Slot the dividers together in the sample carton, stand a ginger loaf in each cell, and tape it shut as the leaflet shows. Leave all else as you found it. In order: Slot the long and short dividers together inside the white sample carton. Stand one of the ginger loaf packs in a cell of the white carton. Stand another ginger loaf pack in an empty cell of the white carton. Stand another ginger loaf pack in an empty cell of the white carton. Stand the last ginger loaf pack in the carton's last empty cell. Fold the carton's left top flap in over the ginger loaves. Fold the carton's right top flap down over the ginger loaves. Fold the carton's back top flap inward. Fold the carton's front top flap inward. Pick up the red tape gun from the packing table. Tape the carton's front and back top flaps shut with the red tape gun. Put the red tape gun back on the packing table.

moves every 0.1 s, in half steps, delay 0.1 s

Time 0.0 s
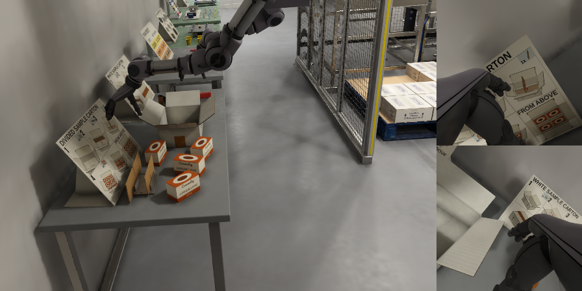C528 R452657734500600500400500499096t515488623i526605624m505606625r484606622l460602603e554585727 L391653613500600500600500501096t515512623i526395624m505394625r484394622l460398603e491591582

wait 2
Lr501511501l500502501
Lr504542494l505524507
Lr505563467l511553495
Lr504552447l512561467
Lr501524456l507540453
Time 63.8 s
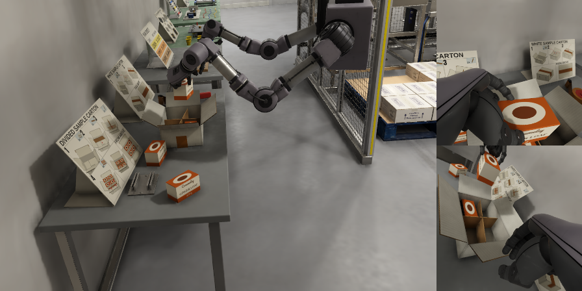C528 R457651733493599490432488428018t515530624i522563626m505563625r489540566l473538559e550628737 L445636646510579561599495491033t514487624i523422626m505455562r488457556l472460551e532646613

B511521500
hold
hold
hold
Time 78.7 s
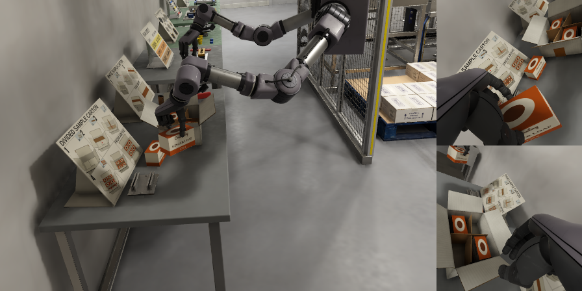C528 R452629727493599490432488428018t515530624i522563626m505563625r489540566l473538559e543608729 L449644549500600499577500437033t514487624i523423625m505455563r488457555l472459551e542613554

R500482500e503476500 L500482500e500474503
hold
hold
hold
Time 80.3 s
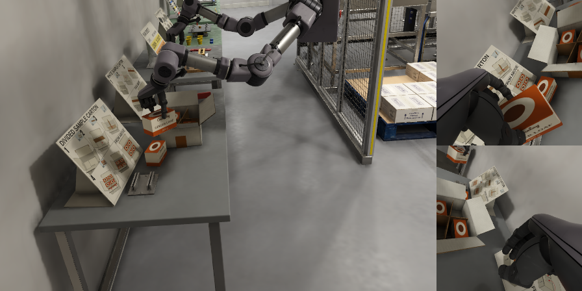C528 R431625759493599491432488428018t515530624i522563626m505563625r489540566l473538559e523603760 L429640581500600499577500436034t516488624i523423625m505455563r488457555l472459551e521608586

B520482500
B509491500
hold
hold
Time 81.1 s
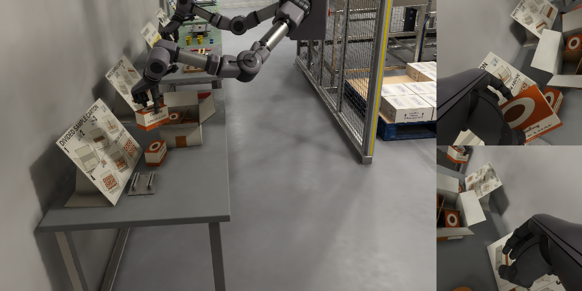C528 R425625769493599490432488428018t515530624i522563626m505563625r489540566l473538559e516603771 L422640592500600499577500436034t516488624i523423625m505455563r488457555l472459551e515608597

L504514551495486494500
L508528604490474487500
L513532631491466488500
L514524627492462494500
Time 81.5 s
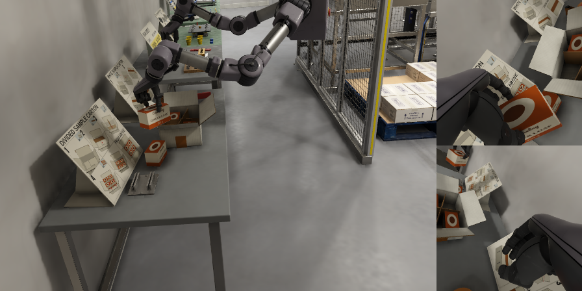C528 R425625769493599490432488428018t515530624i522563626m505563625r489540566l473538559e516603771 L423643603505600496583493444033t515488624i523423625m505455563r488457555l472459551e516615600

L513522621494460498500
L512522623498456503500
L514526624501454506500
L515534619501454508500
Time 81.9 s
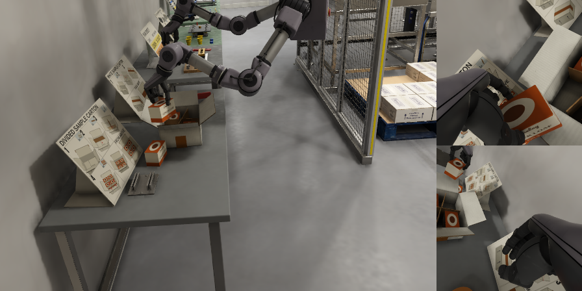C528 R425625769493599490432488428018t515530624i522563626m505563625r489540566l473538559e516603771 L426649630508599494596490473033t515488624i523423625m505455563r488457555l472459551e518632619

L515548615504454511500
L514554604507456513500
L508536562504472508500
hold
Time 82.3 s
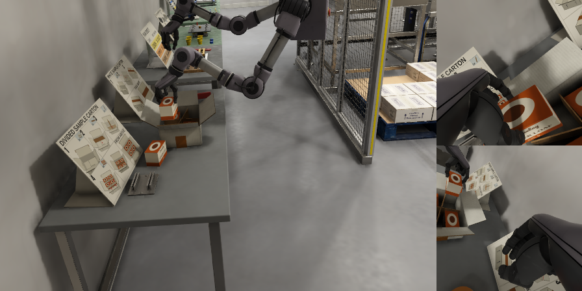C528 R425625770493599491432488428018t515530624i522563626m505563625r489540566l473538559e516603771 L429658655501600500600499508033t515488624i523423625m505455563r488457555l472459551e525646650

L497498498
hold
L499504502
L483522499504498501500
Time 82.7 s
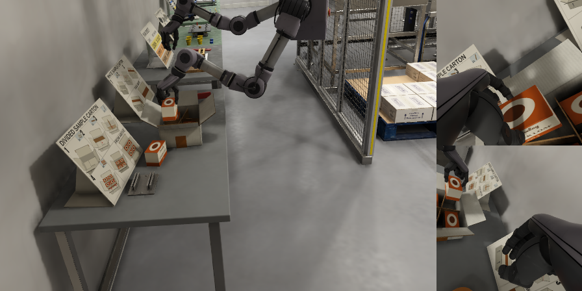C528 R424625769493599490432488428018t515530624i522563626m505563625r489540566l473538559e516603771 L429660657500600500599500512033t515488624i523423625m505455563r488457555l472459551e526646653

L470542497507496500500
L478550499506496499500
L493550500
L507542500
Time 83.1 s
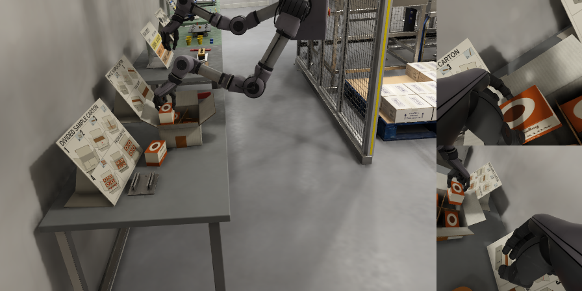C528 R424625769493599490432488428018t515530624i522563626m505563625r489540566l473538559e516603771 L425668657501600503599499514033t515488624i523423625m505455563r488457555l472459551e525646653

L514532501
L520520500
L524514501
L513514500
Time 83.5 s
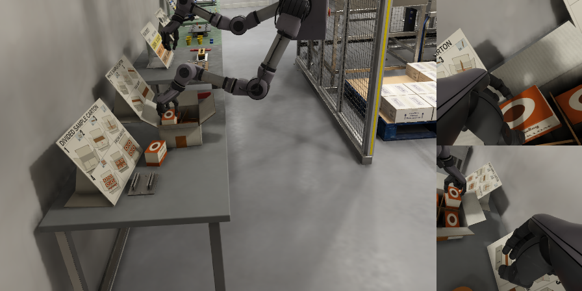C528 R425625769493599490432488428018t515530624i522563626m505563625r489540566l473538559e516603771 L428675658500600504599499514033t515488624i523423625m505455563r488457555l472459551e530648653

L497518500
L488524499
L487532500
L494540501
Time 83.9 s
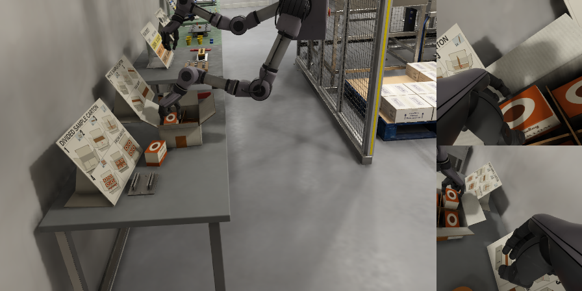C528 R424625769493599491432488428018t515530624i522563626m505563625r489540566l473538559e516603771 L428680658500600504599499514033t515488624i523423625m505455563r488457555l472459551e531649652

L500540500
L503536500
L500528500
L497514500
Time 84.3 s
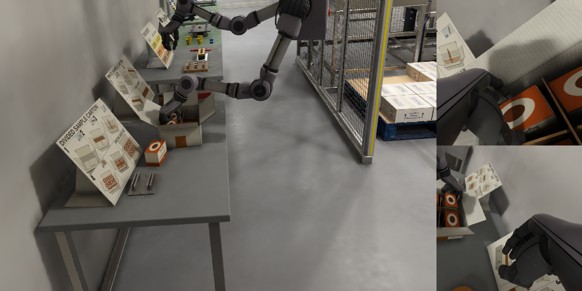C528 R425625769493599491432488428018t515530624i522563626m505563625r489540566l473538559e516603771 L428689658500600504599499514033t515488624i523423625m505455563r488457555l472459551e532649653

hold
hold
hold
L498500499t503479497i498520496
Lt500501500i500501500
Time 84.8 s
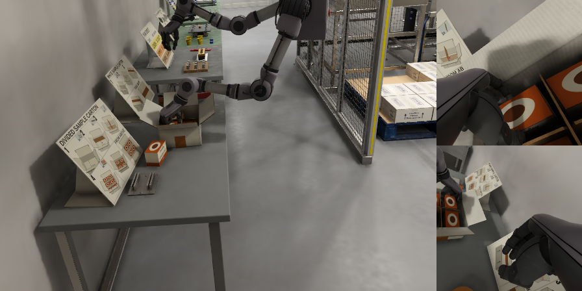C528 R425625769493599490432488428018t515530624i522563626m505563625r489540566l473538559e516603771 L428691658500600504599499514033t515488624i523423625m505455563r488457555l472459551e533650653

Li500499500
hold
Lt500499500i500499500
Lt501500500i500499500
